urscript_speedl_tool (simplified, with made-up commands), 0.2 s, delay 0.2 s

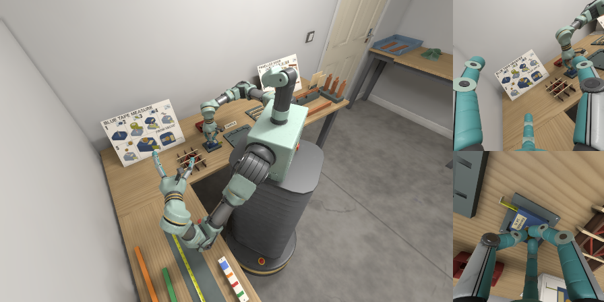R -130 916 974, 0 100 0, -87 0 -50, 9, tips 0 -11 144, 14 0 144, -6 12 144. L -235 606 504, -25 7 97, 97 -3 25, 142, tips 0 82 147, 71 -41 147, -71 -41 147. Base. Camera 979, -2 73 69, 100 3 0

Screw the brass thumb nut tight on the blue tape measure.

right: speedl(in_tool([0.000, 0.000, 0.000, 0.00, 0.00, 0.00]), a=5)
right: rq_move(144)
right: set_thumb([0.000, -0.022, 0.001])
right: set_index([-0.008, 0.018, 0.000])
right: set_middle([-0.013, -0.020, 0.000])
left: speedl(in_tool([0.000, 0.000, 0.000, 0.00, 0.00, 0.00]), a=5)
left: rq_move(0)
left: set_thumb([0.000, 0.000, 0.000])
left: set_index([0.000, 0.000, 0.000])
left: set_middle([0.000, 0.000, 0.000])
set_base([0.000, 0.000, 0.00])
